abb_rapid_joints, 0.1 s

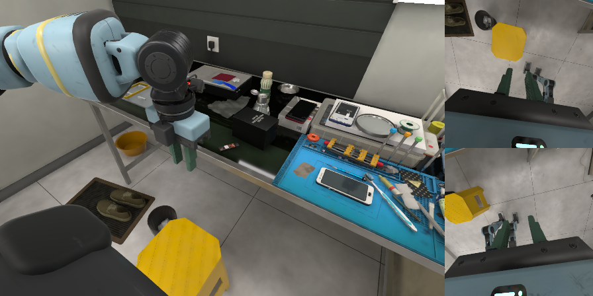R joints 116 59 -70 123 97 -104 65, 419 -266 195, 0 0 -100, -1 -100 0, 38. L joints 146 63 -106 124 103 -90 58, 418 288 192, 1 0 -100, -2 -100 0, 28. Torso joints 356. Base. Camera 199 48 505, 63 41 -66, 55 -84 0
T_ROB_R: MoveAbsJ [115.8,59.2,-69.9,123.4,97.1,-104.5,65.0], vmax, fine, tool0;
T_ROB_R: g_MoveTo 38.4;
T_ROB_L: MoveAbsJ [145.8,62.7,-105.5,123.6,103.0,-89.7,58.2], vmax, fine, tool0;
T_ROB_L: g_MoveTo 27.6;
Set_torso [355.5];
Set_base [0.0,0.0,0.0];

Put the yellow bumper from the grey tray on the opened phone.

T_ROB_R: MoveAbsJ [115.7,59.1,-70.0,122.8,96.9,-104.4,64.6], vmax, fine, tool0;
T_ROB_L: MoveAbsJ [145.6,62.3,-105.6,123.0,103.0,-89.6,58.0], vmax, fine, tool0;
Set_base [-15.5,6.2,0.4];
